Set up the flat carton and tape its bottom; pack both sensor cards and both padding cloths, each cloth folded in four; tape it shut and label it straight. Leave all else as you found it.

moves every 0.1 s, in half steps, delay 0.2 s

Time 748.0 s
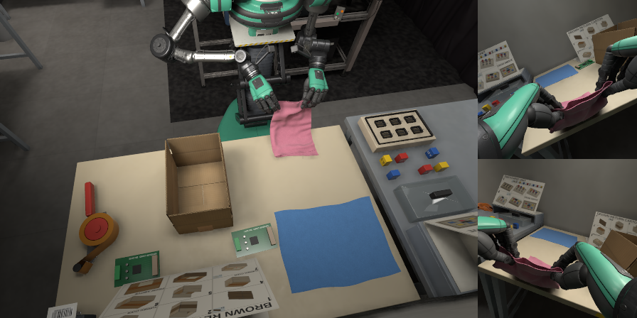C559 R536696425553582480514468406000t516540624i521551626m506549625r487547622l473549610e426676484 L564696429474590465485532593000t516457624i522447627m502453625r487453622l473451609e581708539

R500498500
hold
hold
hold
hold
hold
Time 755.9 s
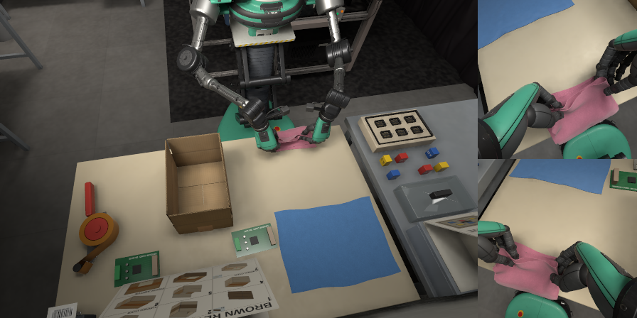C559 R538720403540575553513553416007t515536624i521558625m504558625r487557622l472559610e456673460 L565721409461581544486447584000t516456624i523446627m502453625r487453622l473451609e605685489

Ri500509500m500509500r500510500
Rt500494500
R500500500
hold
hold
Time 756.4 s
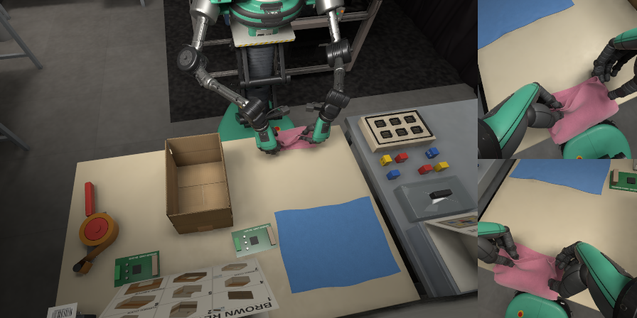C559 R538719402540575553513553416029t515525624i521569625m504569625r487570622l473571610e456673459 L565721409461581544486448584000t516456624i523446627m502453625r487453622l473451609e605685489

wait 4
R500500503
hold
hold
hold
R500494494
R499490489t500499500i500501500m500501500l500501500
R499486483
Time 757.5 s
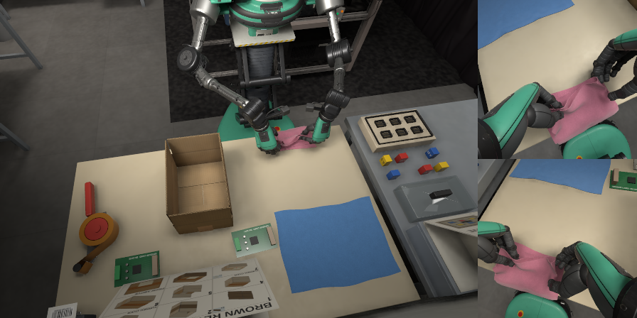C559 R538720403540575553513553416030t515524624i521569625m504570625r487570622l473572610e456673460 L565721409461581544486448584000t516456624i523446627m502453625r487453622l473451609e605685489

R497484479501500498500r500501500
R496480478
R494480479t500499500i500501500m500501500r500501500l500501500
R493478481
R493478483r500501500l500501500
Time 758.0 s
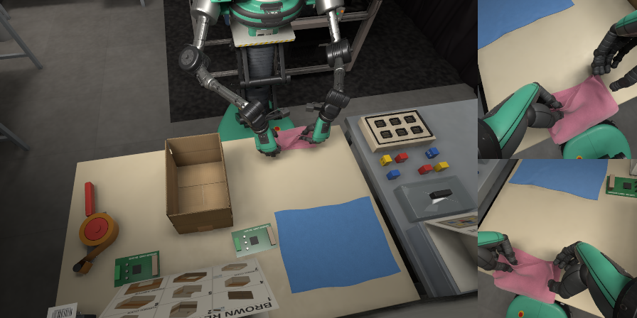C559 R537716398540574554513553416032t515523624i521570625m504570625r487571622l473573610e458671458 L565721409461581544486448584000t516456624i523446627m502453625r487453622l473451609e605685489

R492478485
R491478486t500499500i500501500m500501500l500501500
R491478486
R489478488
R489478488
